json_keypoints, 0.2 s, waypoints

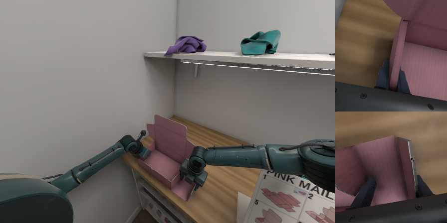R 421 25 18, 2 10 -99, -28 -96 -10, 63. L 503 289 25, 49 -13 -86, -28 -96 -2, 9. Base. Head 19 31. Camera 112 28 591, 81 28 -51, 32 -95 0
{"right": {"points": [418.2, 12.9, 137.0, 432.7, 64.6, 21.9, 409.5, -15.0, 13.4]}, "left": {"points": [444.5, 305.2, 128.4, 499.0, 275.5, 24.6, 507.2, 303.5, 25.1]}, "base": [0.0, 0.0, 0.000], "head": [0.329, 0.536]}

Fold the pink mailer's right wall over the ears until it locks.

{"right": {"points": [419.6, 13.4, 136.4, 434.3, 66.4, 21.4, 410.3, -16.0, 12.7]}, "left": {"points": [444.0, 304.1, 116.1, 499.2, 279.1, 11.9, 505.0, 298.9, 12.4]}, "base": [-0.1, 0.0, 0.000]}
